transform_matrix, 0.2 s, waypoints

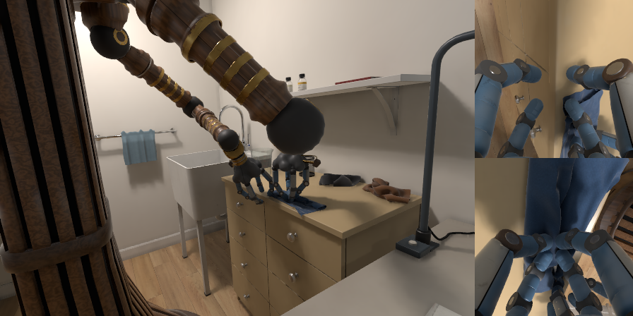R 599 -109 172, 0 4 -100, -83 55 2, 12, tips 0 -15 178, 17 0 178, 0 16 179, -16 0 179. L 545 15 153, 48 2 -88, 61 71 35, 52, tips 0 36 179, 36 0 178, 0 -36 179, -36 0 179. Base. Camera 0 -781 494, 48 86 -18, 86 -50 -7
right matrix: -0.552 -0.834 0.002 0.599 -0.833 0.551 0.039 -0.109 -0.034 0.020 -0.999 0.172; gripper: 0.012; thumb: 0.000 -0.015 0.178; index: 0.017 0.000 0.178; middle: 0.000 0.016 0.179; ring: -0.016 0.000 0.179
left matrix: -0.626 0.615 0.480 0.545 0.708 0.705 0.021 0.015 -0.326 0.353 -0.877 0.153; gripper: 0.052; thumb: 0.000 0.036 0.179; index: 0.036 0.000 0.178; middle: 0.000 -0.036 0.179; ring: -0.036 0.000 0.179
base: 0.000 0.000 0.000

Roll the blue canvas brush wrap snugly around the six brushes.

right matrix: -0.557 -0.830 0.003 0.599 -0.830 0.557 0.034 -0.114 -0.030 0.016 -0.999 0.168; gripper: 0.018; thumb: 0.000 -0.021 0.181; index: 0.017 0.000 0.179; middle: 0.000 0.017 0.179; ring: -0.018 0.000 0.180
left matrix: -0.631 0.619 0.468 0.546 0.712 0.702 0.032 0.016 -0.308 0.354 -0.883 0.149; thumb: 0.000 0.036 0.178; ring: -0.034 -0.005 0.178
base: 0.001 0.000 0.000
